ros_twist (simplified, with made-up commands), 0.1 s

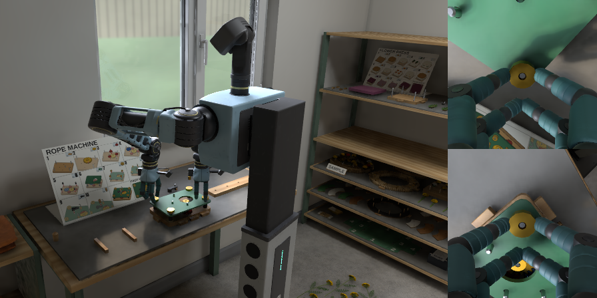R 253 -51 77, 0 0 -100, -64 77 0, 22, tips 19 -19 130, 19 19 131, -19 6 126, -19 -5 126. L 398 90 77, 0 0 -100, -44 90 0, 22, tips 19 19 130, 19 -19 131, -19 -6 126, -19 5 126. Base. Camera -686 1075 820, 56 -76 -34, -79 -61 4

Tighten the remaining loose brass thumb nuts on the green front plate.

right_twist: {linear: {x: -0.012, y: 0.010, z: 0.000}, angular: {x: -0.01, y: 0.07, z: 0.84}}
right_gripper: {position: 0.024}
right_thumb: {thumb_x: 0.000, thumb_y: -0.012, thumb_z: 0.001}
right_index: {index_x: 0.000, index_y: 0.032, index_z: 0.001}
right_middle: {middle_x: 0.000, middle_y: 0.022, middle_z: -0.009}
right_ring: {ring_x: 0.000, ring_y: -0.022, ring_z: -0.009}
left_twist: {linear: {x: -0.012, y: 0.020, z: 0.001}, angular: {x: 0.00, y: 0.00, z: 0.92}}
left_gripper: {position: 0.023}
left_thumb: {thumb_x: 0.000, thumb_y: 0.032, thumb_z: 0.001}
left_index: {index_x: 0.000, index_y: -0.021, index_z: -0.010}
left_middle: {middle_x: 0.000, middle_y: -0.011, middle_z: 0.000}
left_ring: {ring_x: 0.000, ring_y: 0.031, ring_z: 0.000}
cmd_vel: {linear: {x: 0.000, y: 0.000}, angular: {z: 0.00}}
